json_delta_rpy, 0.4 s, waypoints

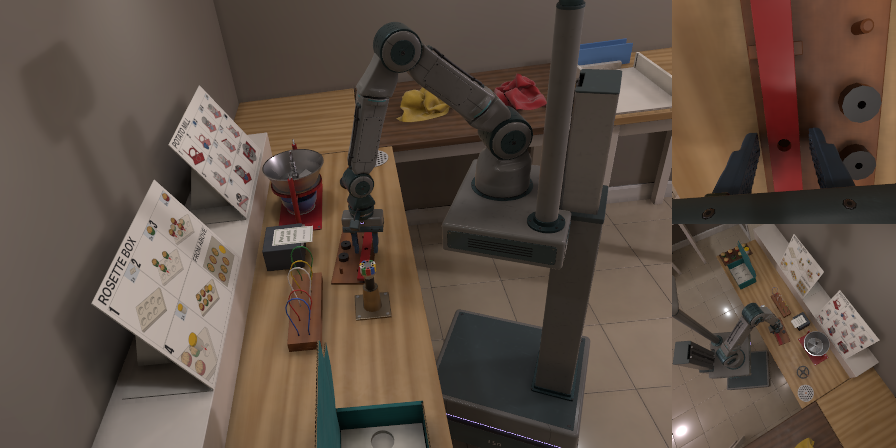R 386 231 26, 0 0 -100, 96 29 0, 43. Base. Camera -164 1330 995, 41 -71 -58, -90 -42 -13

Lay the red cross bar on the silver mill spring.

{"arm": {"position": {"x": -0.4, "y": -0.1, "z": -1.7}, "rotation": {"roll": 0.4, "pitch": -0.1, "yaw": -0.2}, "grip": 0.03}, "base": {"forward": -0.1, "left": 0.0, "turn_left": 0.0}}
